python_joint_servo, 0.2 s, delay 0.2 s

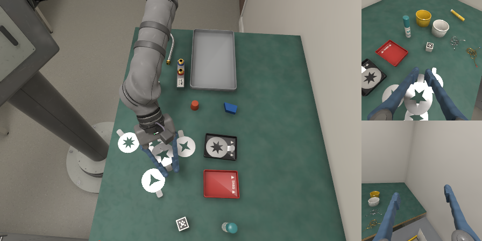R joints -15 57 74 139 -141 86 -27, 395 -538 440, 98 -17 -7, -13 -90 41, 124. L joints 100 28 -112 105 -133 51 43, 619 0 88, 52 -38 -77, -60 -80 -1, 16. Camera 714 -104 716, -21 37 -91, 87 49 0
right.servo_j([-0.262, 0.998, 1.289, 2.433, -2.458, 1.505, -0.463])
right.gripper.move(0.124)
left.servo_j([1.746, 0.493, -1.950, 1.825, -2.325, 0.888, 0.755])
left.gripper.move(0.016)

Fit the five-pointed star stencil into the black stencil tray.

right.servo_j([-0.263, 0.998, 1.289, 2.433, -2.459, 1.505, -0.462])
left.servo_j([1.750, 0.499, -1.972, 1.734, -2.464, 1.058, 0.988])
left.gripper.move(0.011)
